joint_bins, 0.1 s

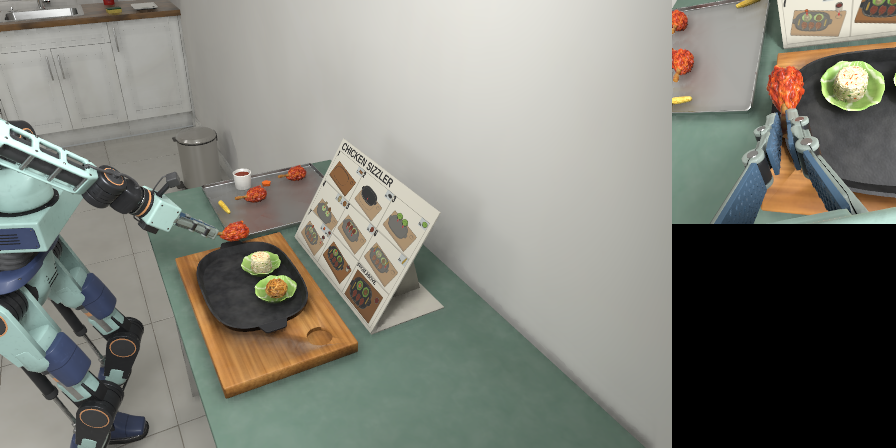R joints 90 52 64 138 -143 -1 -116, 461 -57 112, 60 42 -68, 58 -81 0, 8. Torso joints 403. Base. Camera 697 -1159 807, 6 85 -53, 100 -7 -1

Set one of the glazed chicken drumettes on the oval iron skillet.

136 128 124 126 126 122 125 11 128 128 128 128
